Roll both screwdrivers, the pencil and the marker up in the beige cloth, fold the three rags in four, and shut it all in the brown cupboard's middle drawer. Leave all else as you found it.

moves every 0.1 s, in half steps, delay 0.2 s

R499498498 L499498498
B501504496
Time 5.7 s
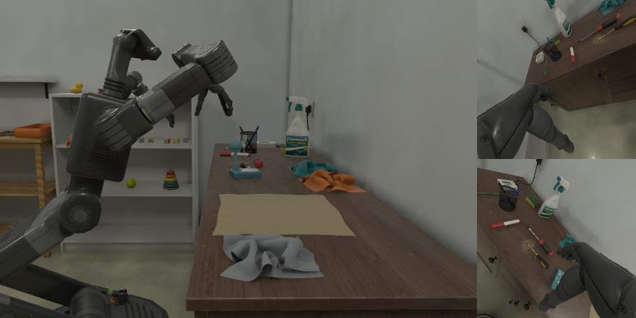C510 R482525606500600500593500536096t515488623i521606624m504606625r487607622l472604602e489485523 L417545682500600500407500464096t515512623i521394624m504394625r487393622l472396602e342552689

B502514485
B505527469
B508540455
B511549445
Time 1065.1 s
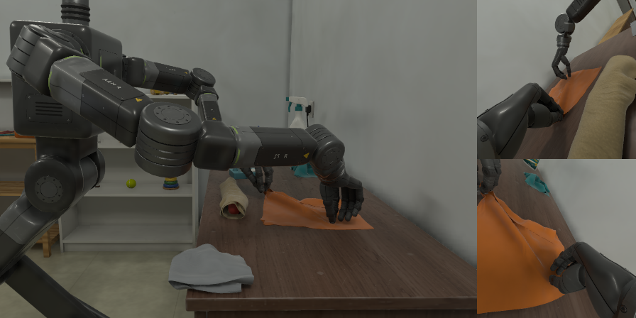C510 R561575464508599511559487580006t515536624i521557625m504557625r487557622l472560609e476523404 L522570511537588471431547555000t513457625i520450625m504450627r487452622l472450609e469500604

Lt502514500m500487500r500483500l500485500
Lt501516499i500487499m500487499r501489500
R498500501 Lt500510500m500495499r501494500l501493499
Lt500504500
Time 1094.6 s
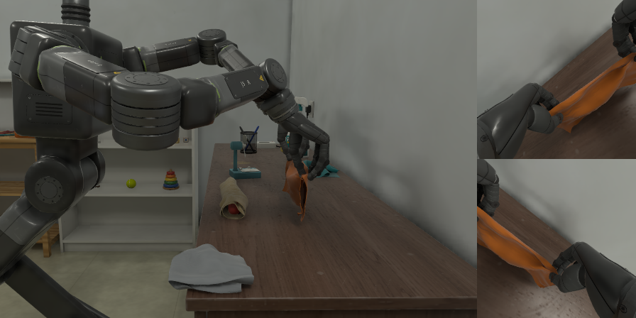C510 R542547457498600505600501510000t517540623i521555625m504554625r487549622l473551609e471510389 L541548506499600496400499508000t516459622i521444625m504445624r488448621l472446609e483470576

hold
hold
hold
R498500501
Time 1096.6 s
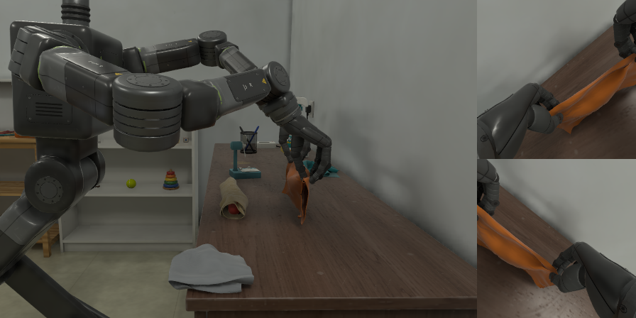C510 R544551457495600505599504510000t517540623i521555625m504554625r487549622l473551609e472511390 L543551506495600495400495507000t516459622i521444625m504445624r488448621l472446609e484472575

R515520502498500507500 L515520502500500508500
R518520503498500509500 L517520501500500508500
R518520503499500511500 L519518501500500508500
R519520501499500511500 L519520501501500510500
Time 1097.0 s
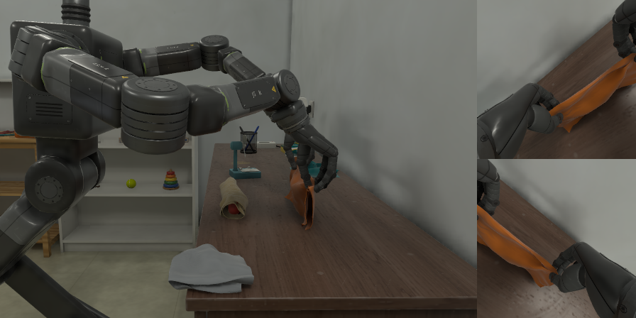C510 R547555457491599504599509510000t517540623i521555625m504554625r487549622l473551609e474512394 L546555506491599495401491507000t516459622i521444625m504445624r488448621l472446609e485476573

R519518501498500509500 L521518502501500510500
R521516502498500509500 L521520502501500510500
R521516502498500509500 L520518503500500508500e507518475
R521518502498500509500 L520518503500500508500
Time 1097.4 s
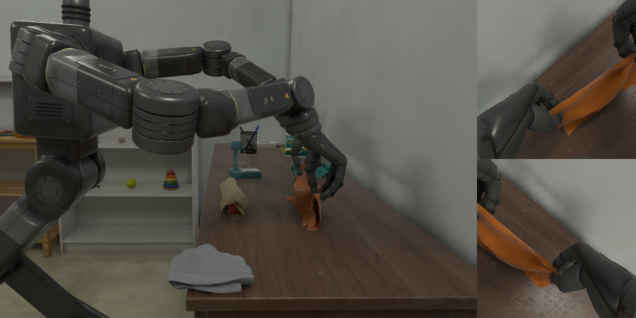C510 R551559457483598503598517510000t517540623i521555625m504554625r487549622l473551609e477513398 L550560506483598496402483507000t516459622i521444625m504445624r488448621l472446609e487481569

R521518500498500509500 L521516502500500508500
R521516502500500508500 L521518502501500510500
R521516502500500508500 L521518502501500510500
R521516502498500509500 L523516502501500510500
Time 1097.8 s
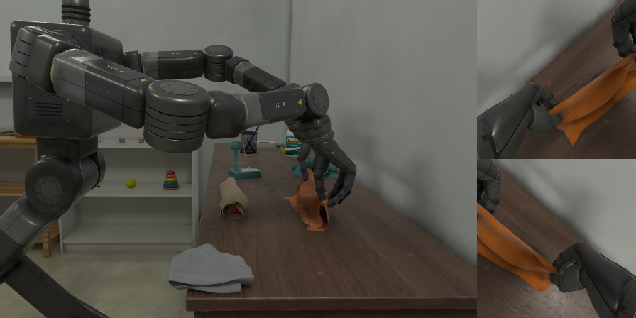C510 R556563457476597503597523510000t517540623i521555625m504554625r487549622l473551609e480513404 L555563507476597496403477507000t516459622i521444625m504445624r488448621l472446609e488485564

R521516502498500509500 L523516500500500508500
R523514502498500509500 L523514502500500508500
R523514502500500506500 L521514502500500506500
R524512504500500506500 L521514502502500506500
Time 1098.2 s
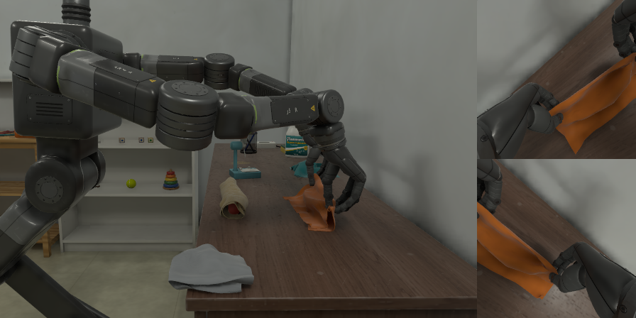C510 R560567457470595502595529510000t517540623i521555625m504554625r487549622l473551609e483513411 L559567507470595496405470507000t516459622i521444625m504445624r488448621l472446609e489491558

R521514502499500504500 L521514502501500504500
R521510502499500504500 L521510500501500504500
R517510501499500504500 L517510501499500504500
R511504503 L511506501
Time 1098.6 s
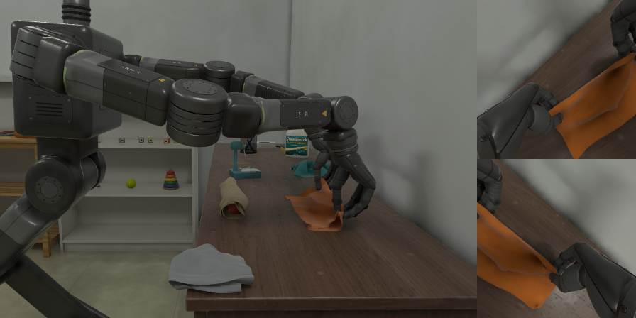C510 R565570457467594502594533510000t517540623i521555625m504554625r487549622l473551609e486512419 L564570507467594497406467507000t516459622i521444625m504445624r488448621l472446609e489497548

R507504502 L505504503
hold
hold
hold
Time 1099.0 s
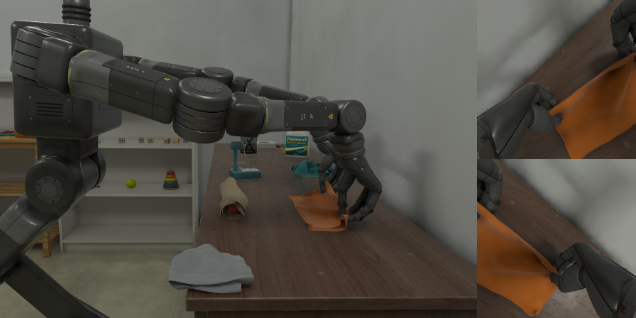C510 R566571458466594502594534510000t517540623i521555625m504554625r487549622l473551609e488512423 L565571507466594497406466507000t516459622i521444625m504445624r488448621l472446609e488501540

hold
L497498503
Rt500514494i499491496m500496498r500501500l499501500 L497498503501500502500t501488495i500507497r500499500l500499500
Rt499505498i499498499m500501500r500506500l499506500 L494498502t500497499i500502499m500499500r500495500l500495500
Rt499494500i500505500m500507500r500511500l498511500 Lt499507501i500495500m500494500r500491500l500491500
Rt498490501i500508500m500509500r500514501l500511500 Lt499511502i500493501m500492501r500491500
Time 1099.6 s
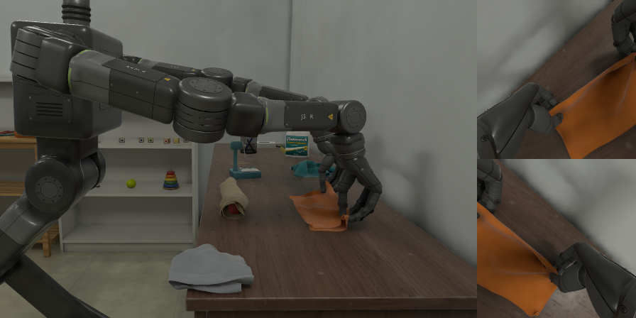C510 R566571458466594502594534510000t517540623i521555625m504554625r487550622l472551609e488512423 L566571507465594497406465507000t516459622i521444625m504445624r488448621l472446609e487502537

Rt498489501i500508500m500508500r500509500 Lt499512502i500493501r500493500l500493500
Rt499494501i500505500l501505500 Lt499507501r500496500
Ri500501500m500501500 Lt500502500i500499500
hold
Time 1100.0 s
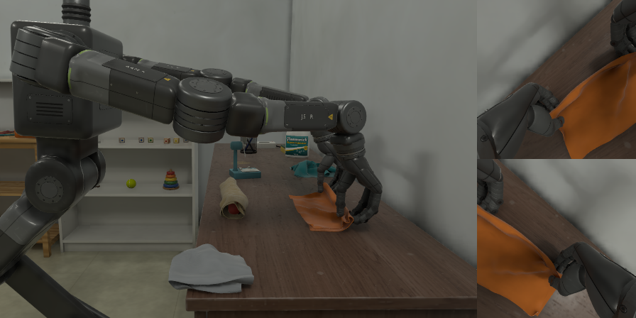C510 R566571457466594502594534510019t515530624i521564625m504564625r487563622l472564609e488512423 L566571507465594497407465507018t515470624i521436625m504437625r488437621l472435609e487502537

Rt500501500
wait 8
R498496501 L497496503499500498500
R502496501499500498500 L499496502500500494500
R507496502500502492500 L505496503499500490500
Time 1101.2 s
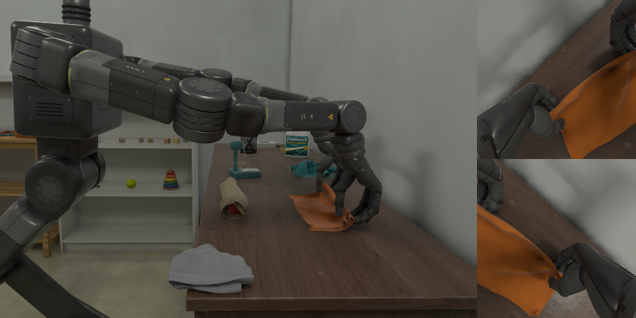C510 R566571457466594502594534510018t515530624i521563625m504563625r487564622l472565609e488512423 L566571507466594497406466507018t515470624i521436625m504437625r488436621l472435609e487502538

R511496503501502487500 L509496504498500486500e504502534
R513496501501502483500 L514494504499500484500e499508534
R516494499501500483500 L513492502498500480500e505508540
R515492502502500479500 L513492502500500477500
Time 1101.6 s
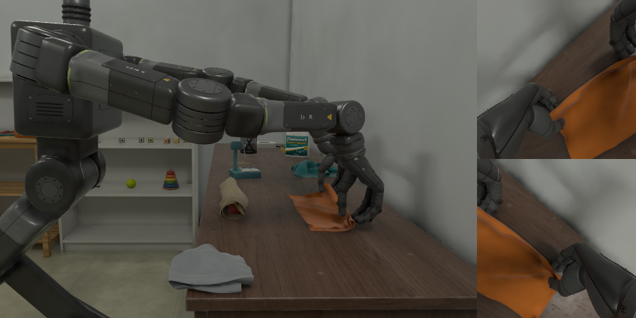C510 R569571458473596502596527509018t515530624i521563625m504563625r487564622l472565609e487512421 L568571507473596497404473507018t515470624i521436625m504436625r488436621l472435609e488501545

R515490502502500477500 L513490502497500476500
R511490501504500476500 L511488503497500476500
R508488500502500479500e488504472 L509486502498500478500
R506484500501500483500e494498481 L504484501499500484500
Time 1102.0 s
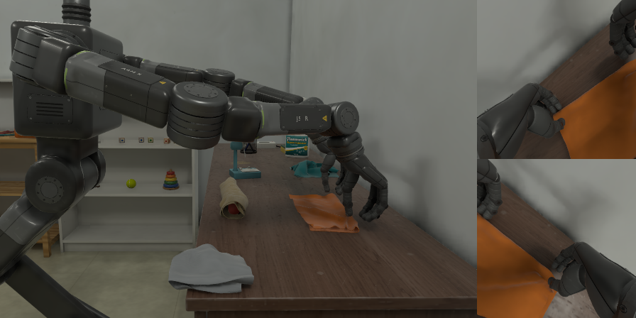C510 R573569458488599504599511510018t515530624i521563625m504563625r487564622l472565609e485514417 L572569507490599496401490508018t515470624i521436625m504436625r488436621l472435609e488500554

R504480501501500489500 L502482501499500490500
R502478501 L501480502
R500476500501500496500 L499478502499500496500
R496476501 L496476501
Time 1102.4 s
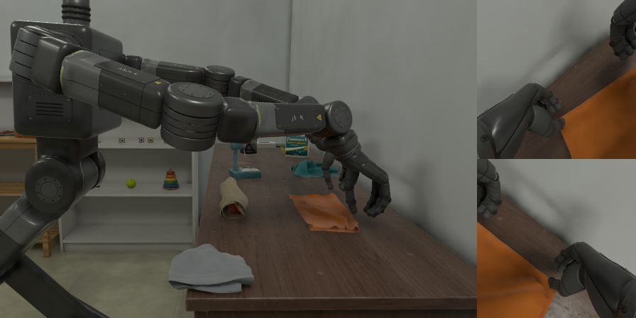C510 R575566458495600505599505510018t515530624i521563625m504563625r487564622l472565609e484514413 L573566507496600495400497507018t515470624i521436625m504436625r488436621l472435609e489498557

R494474502 L494474502
R492474502499500498500 L492474500499500498500
R494474502501500496500 L492474502499500496500
R494476500 L492476502
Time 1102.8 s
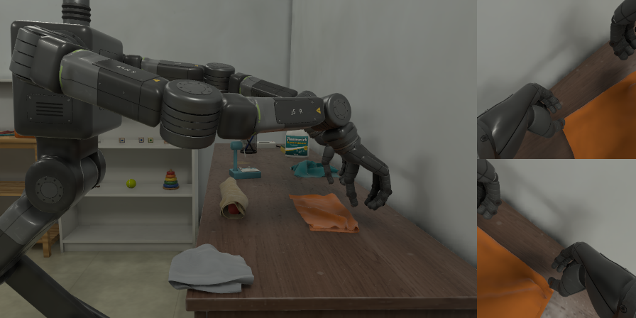C510 R574562458497600505599503510018t515530624i521563625m504563625r487564622l472565609e484512411 L573562507498600495400498508018t515470624i521436625m504436625r488436621l472435609e489496560

R494478502 L494478502499500498500
R494484502499500498500 L494484502
R497488503 L496490501499500498500
hold
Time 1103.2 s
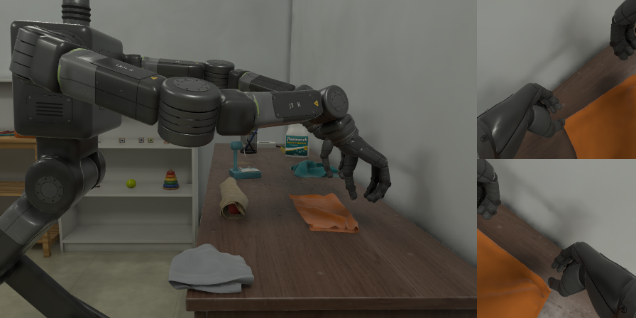C510 R573559458499600505600501510018t515530624i521563625m504563625r487564622l472565609e483512410 L572558507499600495400500507018t515470624i521436625m504436625r488436621l472435609e488493562

R498496501 L498496501
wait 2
R497496503500496500500t500494500i500506500m500506500r500507500l500507500 L497496503
R495496504500492500500t500488500i500512500m500512500r500510500l500512500 L495496505
R491496507500486500500t500483500i500516500m500516500r500512500l500513500 L495494510
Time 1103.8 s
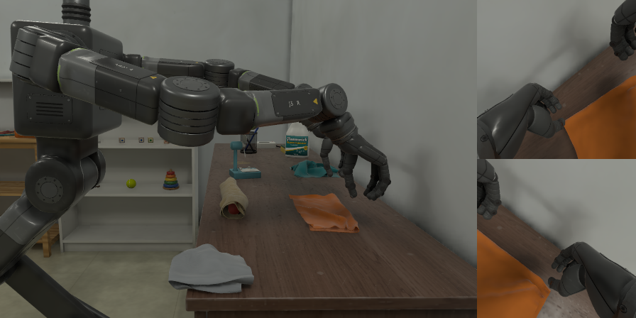C510 R573558458499600505599501510020t515529624i521564625m504564625r487565622l472567609e483511409 L572558507500600494400500507018t515470624i521436625m504436625r488436621l472435609e488493562

R490496509499480498500t500482500i500518500m500517500r500516500l500517500 L496494514
R487496514498472499500t500482500i500517500m500517500r500518500l501514499 L495492518
R485496515498468499500r500515500 L495492520
R485496515498466501500l501504499 L493490521
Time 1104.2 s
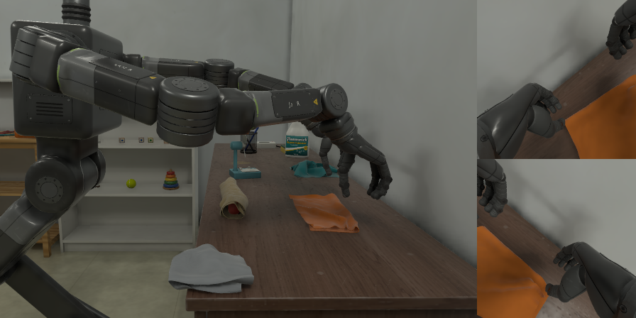C510 R572558459499600504597500523062t515509624i521586625m504585625r487584622l472587610e483512408 L572557509500600495400500507018t515470624i521436625m504436625r488436621l472435609e488493565

R485496515500466500500 L493492519
R485496515499464498500l500502499 L493492521
R486496516499464498500l500502499 L493492519501500502500
R485494515499466498500 L493490521e499490511
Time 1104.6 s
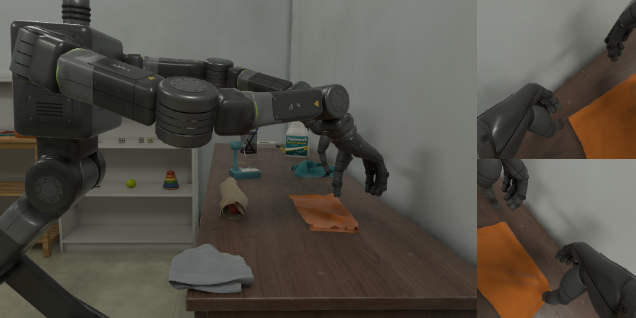C510 R570558462498600503590500545074t515502624i521591625m504591625r487592622l473592608e482512408 L571556513500600495400501508018t515470624i521436625m504436625r488436621l472435609e487492569

R485494515500466500500l499503499 L493490521
R484496515498466501500e507494509 L493492521
R486496516498466499500 L493492521
R485500519499466498500 L494492523
